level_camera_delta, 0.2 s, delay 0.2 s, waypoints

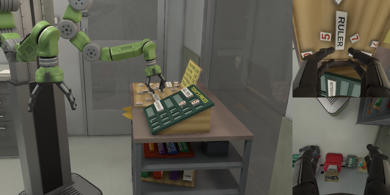R -336 355 948, 0 100 0, 99 0 16, 126, tips 18 -74 147, 18 74 147, -18 74 147, -18 -74 147. L 66 476 1562, 22 97 2, 96 -22 18, 33, tips 18 24 146, 18 -24 146, -18 -25 147, -18 25 147. Base. Camera 565, 0 32 95, 100 -1 0

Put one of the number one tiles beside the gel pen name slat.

R500500500500499500500 L517510601499498514501t500500500i500499500m500501499r500500500 B500500500
